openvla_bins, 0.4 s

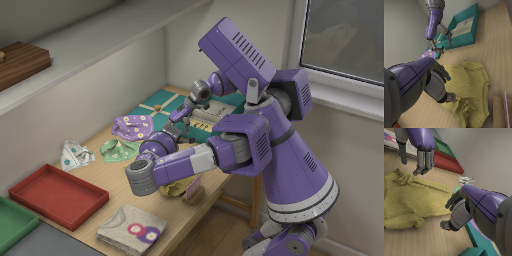R -56 25 2053, 0 84 55, -95 17 -25, 37, tips 15 21 124, 21 73 125, 4 73 125, -12 73 121. L -79 129 1899, 0 83 55, 13 55 -83, 36, tips 15 -21 124, 20 -72 125, 4 -72 125, -13 -73 121. Base. Camera 1281, 0 -83 -55

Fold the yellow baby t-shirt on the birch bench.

99 125 141 128 102 110 84 127 130 128 128 127 129 129 126 128 128 125 128 154 117 156 128 154 145 74 128 124 128 129 131 128 128 131 128 128 131 128 128 128 128
